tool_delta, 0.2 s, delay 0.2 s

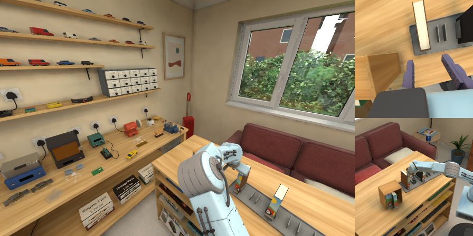R 325 555 542, 39 86 32, 63 1 -78, 53. Base. Camera 760, 0 41 91, 100 0 0

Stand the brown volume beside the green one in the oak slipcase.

R504507527499499500496 B500500500
